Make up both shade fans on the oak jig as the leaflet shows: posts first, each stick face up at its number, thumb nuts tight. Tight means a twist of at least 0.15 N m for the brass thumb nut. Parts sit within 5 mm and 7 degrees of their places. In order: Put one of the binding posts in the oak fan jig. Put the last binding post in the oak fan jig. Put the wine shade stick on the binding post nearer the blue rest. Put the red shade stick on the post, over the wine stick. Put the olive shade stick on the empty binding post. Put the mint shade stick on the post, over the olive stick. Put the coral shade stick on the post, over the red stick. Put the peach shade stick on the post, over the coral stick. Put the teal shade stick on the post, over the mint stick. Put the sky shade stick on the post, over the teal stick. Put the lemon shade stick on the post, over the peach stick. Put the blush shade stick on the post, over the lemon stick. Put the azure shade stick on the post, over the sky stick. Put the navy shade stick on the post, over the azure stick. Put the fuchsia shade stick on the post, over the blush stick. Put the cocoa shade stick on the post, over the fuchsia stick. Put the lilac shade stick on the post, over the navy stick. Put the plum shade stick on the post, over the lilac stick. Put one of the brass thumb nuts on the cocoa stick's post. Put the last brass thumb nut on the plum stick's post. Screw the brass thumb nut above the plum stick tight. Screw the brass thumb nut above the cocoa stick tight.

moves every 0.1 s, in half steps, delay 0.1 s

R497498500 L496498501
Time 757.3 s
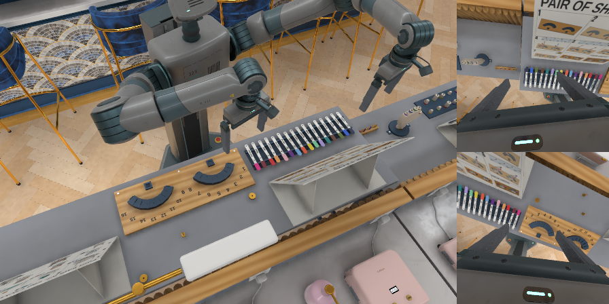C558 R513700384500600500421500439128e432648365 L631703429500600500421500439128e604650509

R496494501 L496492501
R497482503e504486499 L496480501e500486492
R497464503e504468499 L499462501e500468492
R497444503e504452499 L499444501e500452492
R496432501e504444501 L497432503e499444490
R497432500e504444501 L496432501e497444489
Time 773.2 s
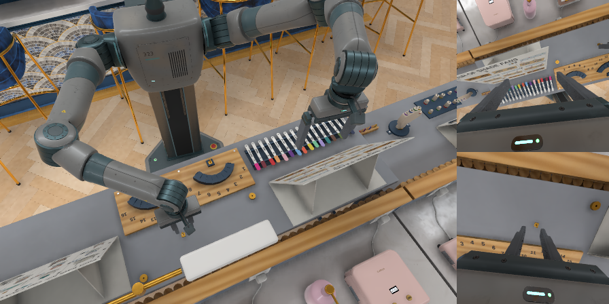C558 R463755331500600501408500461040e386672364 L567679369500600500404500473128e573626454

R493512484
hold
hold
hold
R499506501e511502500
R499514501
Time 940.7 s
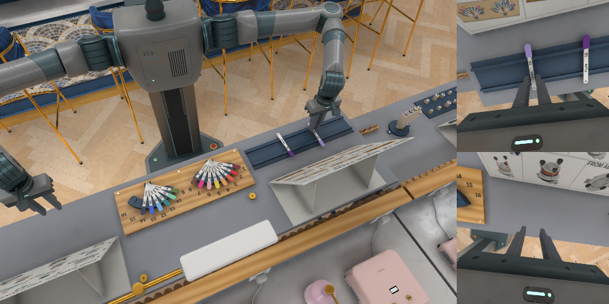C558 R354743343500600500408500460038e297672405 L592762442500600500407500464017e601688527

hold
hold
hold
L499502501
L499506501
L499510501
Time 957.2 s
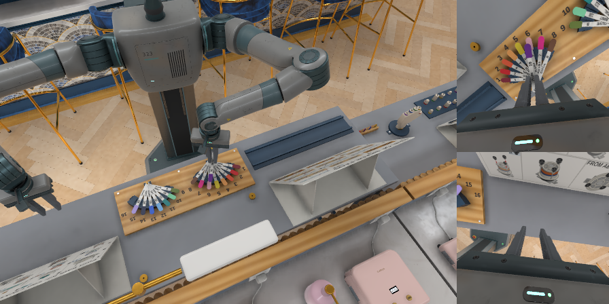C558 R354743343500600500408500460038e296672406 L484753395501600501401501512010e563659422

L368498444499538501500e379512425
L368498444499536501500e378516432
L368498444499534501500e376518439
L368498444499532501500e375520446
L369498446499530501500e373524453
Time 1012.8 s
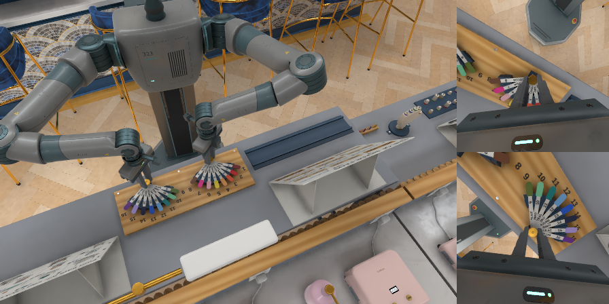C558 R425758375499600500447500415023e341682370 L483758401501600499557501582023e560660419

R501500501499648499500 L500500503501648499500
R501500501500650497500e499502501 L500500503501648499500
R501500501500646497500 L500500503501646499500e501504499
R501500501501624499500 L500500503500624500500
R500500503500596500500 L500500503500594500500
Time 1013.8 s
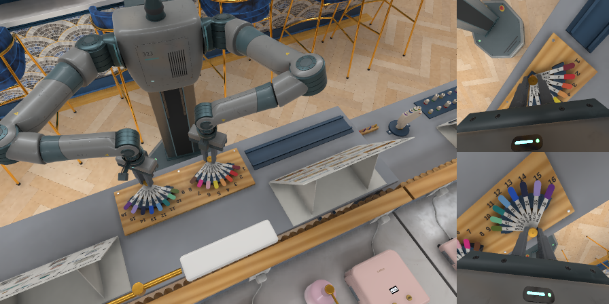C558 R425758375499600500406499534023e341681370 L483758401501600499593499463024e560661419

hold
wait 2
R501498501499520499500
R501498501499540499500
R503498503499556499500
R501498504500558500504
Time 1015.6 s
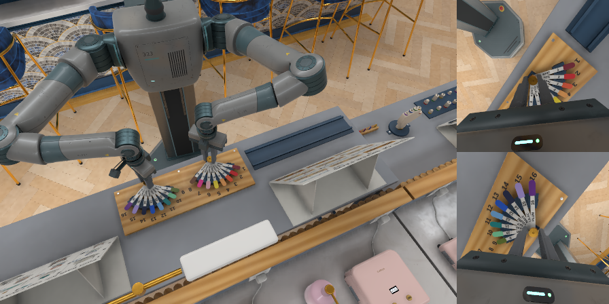C558 R425758375500600500425500566031e341682370 L483758401501600499593499462024e560661419

R500498503500496500500
R500498503500490500500
R500498503500462500500
R500498503500422500500
R500498503500384500500e500496500
R500498503500364500500
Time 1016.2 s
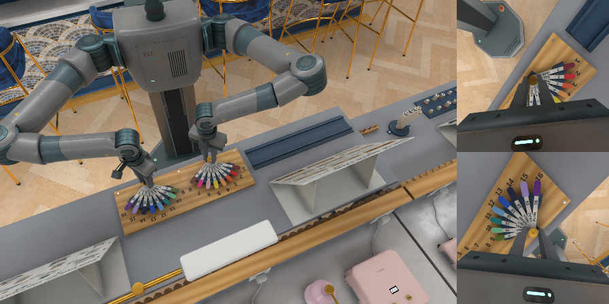C558 R425758375500600500414500551031e341682370 L483758401501600499593499462024e560661419

R500498503500356500500
R500498503500352500500
R500500503499352501500e501498499
R500500503499352501500
R500498503499352501500
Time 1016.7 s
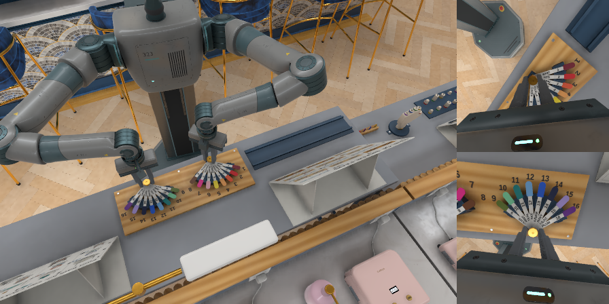C558 R425758375500600500410500456031e341682371 L483758401501600499593499462024e560661419

R500498503500352503500
R500498503501352501500e501496499
R501498501500352500500
R501498501500352500500
R500498503500352500500
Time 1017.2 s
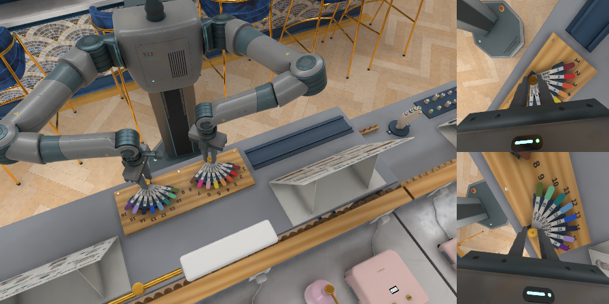C558 R425758375500600500482500402031e341681370 L483758401501600499593499462024e560662419

R500498503500352500500e504496499
R500498503500352500500
R501498501500352500500
R501498501499352499500
R500498503499352499500e503498500
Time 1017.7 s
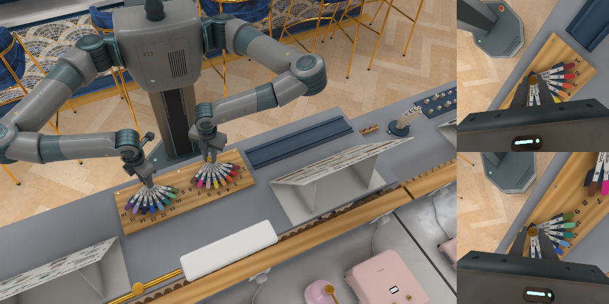C558 R425758375500600501582501443031e341681370 L483758401501600499593499462024e560661419

R500498503500352500500
R500498503500352500500
R500498503500352500500
R500498503500372500500
R500498503500410500500
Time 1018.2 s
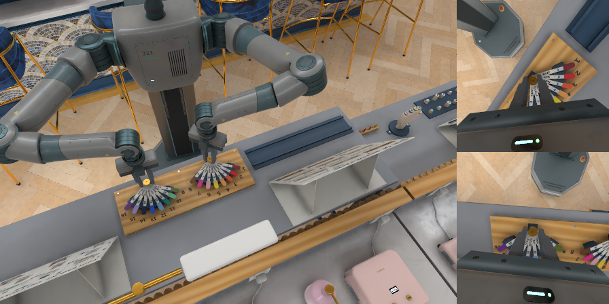C558 R425758375500600500591500542031e341680370 L483758401501600499593499462024e560661419

R500498503500450500500
hold
hold
hold
R501498501500500500486
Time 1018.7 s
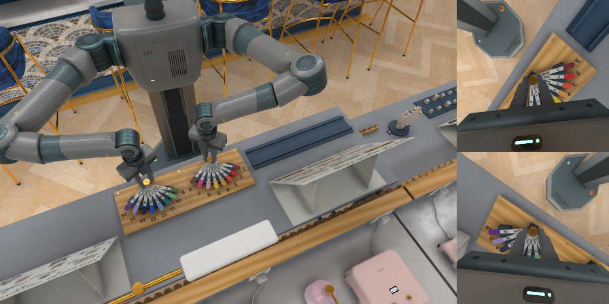C558 R425758375500600500566500575031e341681370 L483758401501600499593499462024e560661419

hold
hold
hold
R500498503499504499500
R500498503499514499500
R500498503499544499500e499494501
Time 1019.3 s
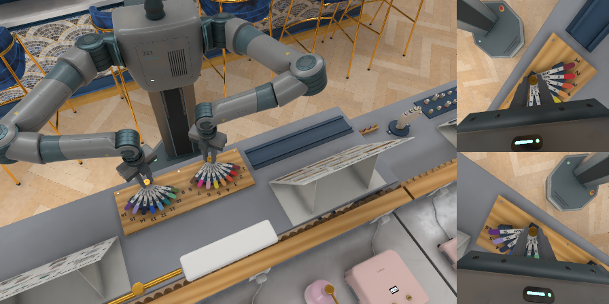C558 R425758375500600500566500575024e341681370 L483758401501600499593499462024e560661419

R500498503500584500500
R500498503500620500500
R501498501500640500500
R501498501500646500500
R501498501500648500500e501500499
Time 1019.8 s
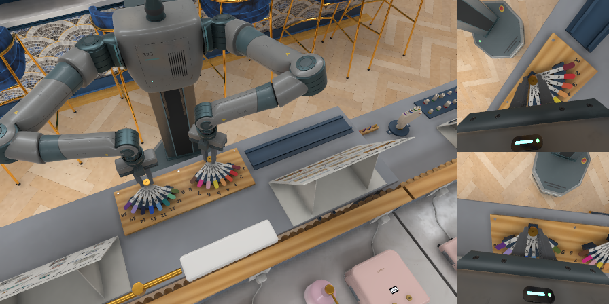C558 R425758375500600500593500536024e341681371 L483758401501600499593499462024e560662419

R500498503500648500500
R501498504500650500500
R503498503500650500500
R503498503500650500500e501502499
R501498501500650500500
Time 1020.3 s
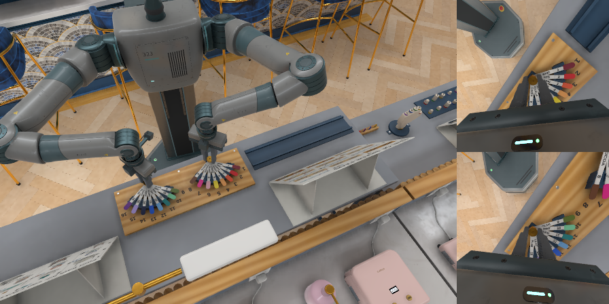C558 R425758375500600500572500431023e341681370 L483758401501600499593499462024e560661419

R501498501500650500500
R501498501500650500500
R501500501500650500500e504502499
R501500501500650500500
R499500501500650500500
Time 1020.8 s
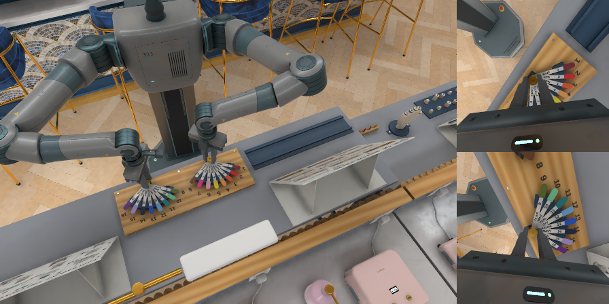C558 R425758375500600500487500401024e341682370 L483758401501600499593499462024e560662419

R500500503500650500500
R499498504500650500500e500500500
R500498503500650500500
R500498503500650500500
R500498503500648500500
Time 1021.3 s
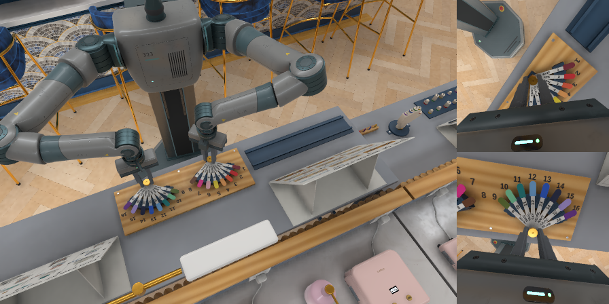C558 R425758375500600500404500472025e341681370 L483758401501600499593499462024e561662419

R500498503500648500500
R501498501500630500500e501502499
R501498501499596499500
R503498503499558499500
hold
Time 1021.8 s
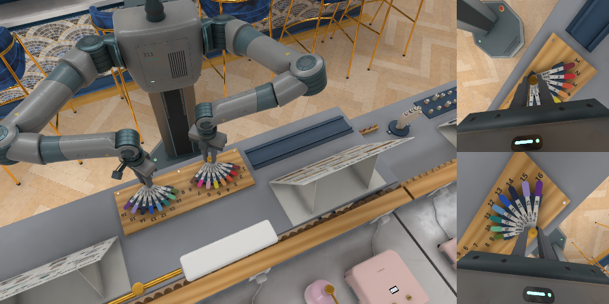C558 R425758375499600500421499561024e341682370 L483758401501600499593499462024e561662419

R503498503500512500500
hold
hold
hold
R501498501500520500500
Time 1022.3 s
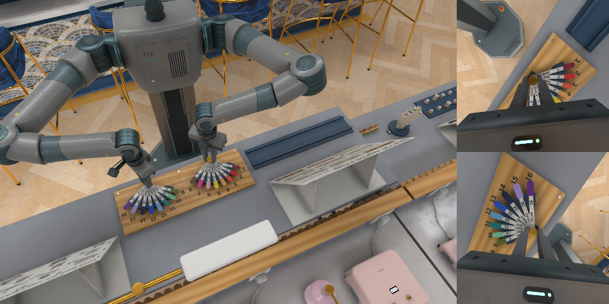C558 R425758375499600500429500571023e341682370 L483758401501600499593499462024e560661419

R501498501500540500500
R501498501499558499500
R501498501499560499500
R501498501499546499500
hold
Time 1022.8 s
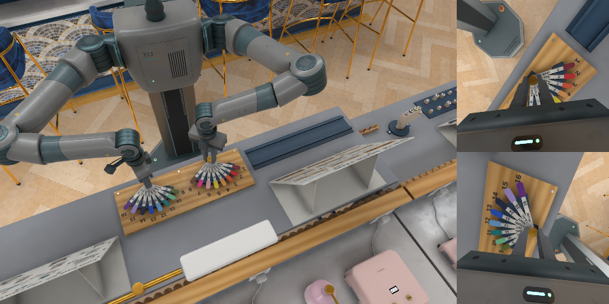C558 R425758375499600500449500586024e341682370 L483758401501600499593499462024e560661419

hold
hold
hold
R501498501500496500500 L500498503501494501500
R501498501500490500500 L500498503501490501500
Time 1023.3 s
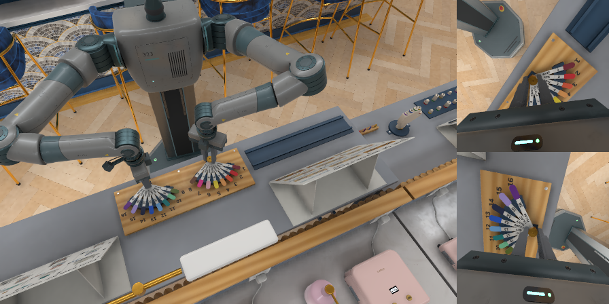C558 R425758375500600500459500591024e341683370 L483758401501600499593499462024e560662419

L500498503500490500500
R501498501500492500512 L500498503500494500512
hold
hold
hold
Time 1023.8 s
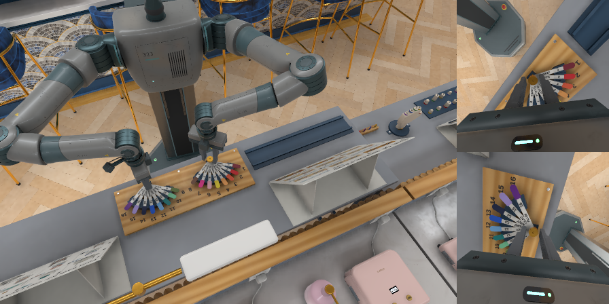C558 R425758375500600500455500589036e341683370 L483758401500600500594499467036e561662419

R500496503 L501496501
R500486503 L501486501
R500470503500500500540 L500470503500500500540
R497446506500500500540e500464503 L500446506500500500540
R491424508500500500540 L501426513500500500540
R474408519500500500540 L505408531500500500540
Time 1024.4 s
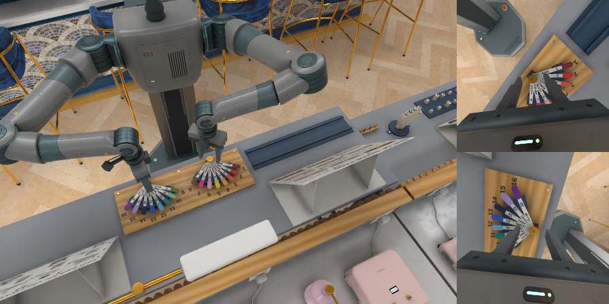C558 R425756375500600500454500589069e341680371 L483756401500600500594500467060e561659420

R459400532500500500535 L509402552500500500540e519432543
R441408543 L512408572500500500514
R434420547 L513422582
R437438544 L513438579
R446452539 L512450567
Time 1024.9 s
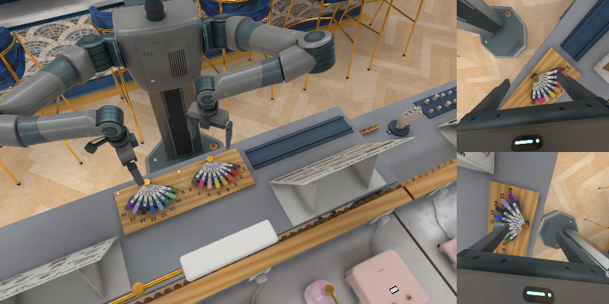C558 R417736381500600500454500589128e332670376 L485737411500600499594500467128e565646428

R459464529 L509464552
R470474524 L507474538
R483484514 L504484524
hold
R497496506
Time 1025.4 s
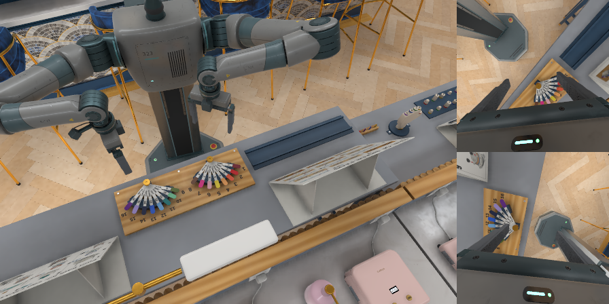C558 R408729386500600500454500589128e324666381 L486729420500600499594499467128e567641434

hold
hold
hold
hold
hold
